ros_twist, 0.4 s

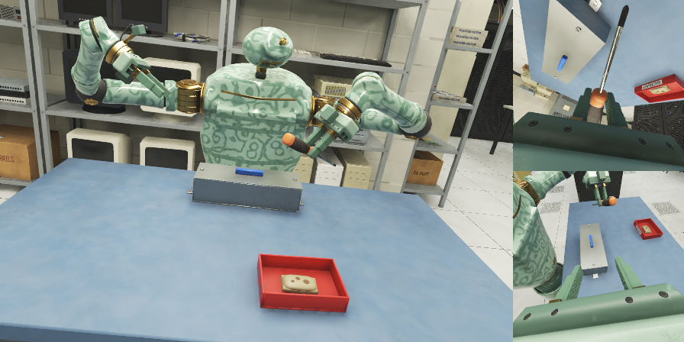R 434 -258 286, 9 81 -57, 99 1 16, 59. L 504 139 195, 18 -60 -78, 90 42 -12, 27. Base. Camera 1376 -26 463, -93 4 -36, 0 99 12

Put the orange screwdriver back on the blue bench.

right_twist: {linear: {x: -0.004, y: -0.014, z: -0.002}, angular: {x: 0.00, y: 0.00, z: 0.00}}
right_gripper: {position: 0.059}
left_twist: {linear: {x: 0.043, y: 0.169, z: -0.030}, angular: {x: 0.17, y: 0.18, z: 0.64}}
left_gripper: {position: 0.017}
cmd_vel: {linear: {x: 0.000, y: 0.000}, angular: {z: 0.000}}
